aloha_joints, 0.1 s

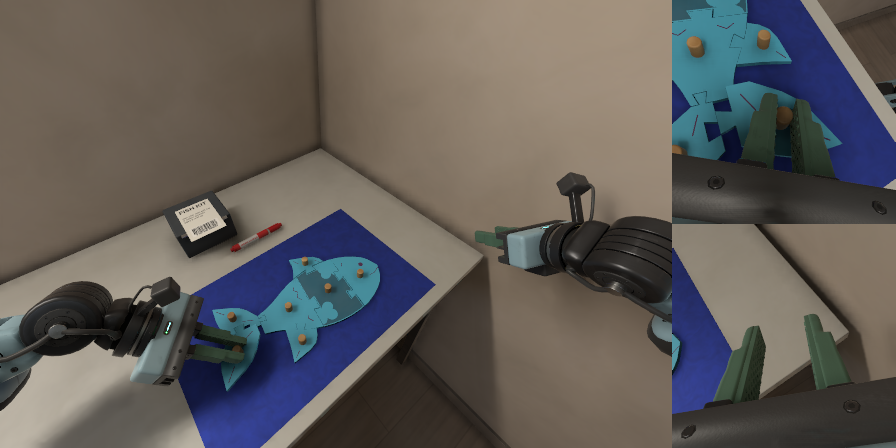R joints 58 63 -33 129 -139 63 39, 538 -283 137, 74 20 -64, 26 -97 0, 32. L joints 55 67 -47 130 -83 49 -46, 362 157 63, 4 -77 -63, -100 -5 0, 13. Torso joints 385. Base. Head 0 46. Camera 202 0 509, 70 0 -72, 0 -100 0
[0.958, 1.174, -0.823, 2.264, -1.450, 0.856, -0.811, 0.11, 1.012, 1.094, -0.572, 2.251, -2.427, 1.106, 0.689, 0.29, 0.385, 0.000, 0.000, 0.000, 0.001, 0.800]

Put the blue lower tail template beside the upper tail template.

[0.943, 1.168, -0.833, 2.252, -1.459, 0.847, -0.832, 0.00, 1.012, 1.094, -0.572, 2.251, -2.427, 1.107, 0.689, 0.29, 0.385, 0.000, 0.000, 0.000, 0.000, 0.799]
